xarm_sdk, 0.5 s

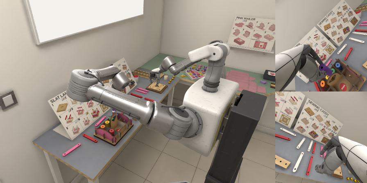R 560 -352 1007, 0 0 -100, 100 -9 0, 24, tips 14 23 134, 16 79 135, 7 47 80, -11 43 72. L 595 69 1033, 0 0 -100, -99 17 0, 12, tips 15 -30 134, 17 -68 135, 7 -48 68, -10 -37 70. Base. Camera -120 757 1720, 52 -68 -52, -79 -61 2
right.set_servo_cartesian([560.0, -352.4, 1007.3, -179.7, 0.1, 84.6])
right.set_gripper_position(197)
right.move_thumb(14.0, 22.9, 133.8)
right.move_index(16.2, 79.1, 135.3)
right.move_middle(7.0, 46.9, 80.2)
right.move_ring(-11.0, 43.1, 71.6)
left.set_servo_cartesian([595.4, 68.9, 1032.5, -179.9, 0.2, -99.7])
left.set_gripper_position(99)
left.move_thumb(15.2, -30.1, 133.8)
left.move_index(17.3, -68.4, 135.2)
left.move_middle(7.1, -48.4, 68.0)
left.move_ring(-10.4, -37.5, 69.9)
base.move(0.0, 0.0, 0.0)

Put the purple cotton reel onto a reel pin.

right.set_servo_cartesian([560.0, -352.7, 1007.1, -179.8, 0.1, 84.6])
right.set_gripper_position(198)
right.move_thumb(14.2, 22.9, 133.8)
right.move_index(16.4, 78.9, 135.0)
right.move_middle(6.9, 47.0, 80.4)
right.move_ring(-11.0, 42.6, 71.0)
left.set_servo_cartesian([565.2, 9.5, 952.4, -180.2, 0.0, -104.0])
left.set_gripper_position(0)
left.move_thumb(19.2, -62.0, 121.8)
left.move_index(22.2, -35.4, 120.2)
left.move_middle(7.1, -48.4, 67.9)
left.move_ring(-10.4, -37.5, 70.0)
